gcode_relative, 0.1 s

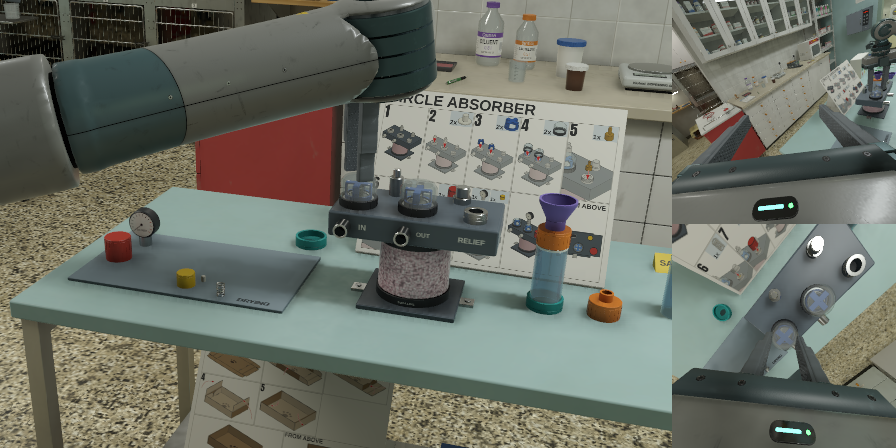R 676 -401 208, -1 0 -100, -74 -68 1, 43. L 601 182 443, 83 -51 -20, -55 -82 -17, 128. Base. Camera -390 -826 575, 85 37 -37, 41 -91 3

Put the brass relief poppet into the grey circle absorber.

T1 G91 G1 X1.4 Y19.3 Z-1.3 A0.1 B-0.1 C3.6 S23.3
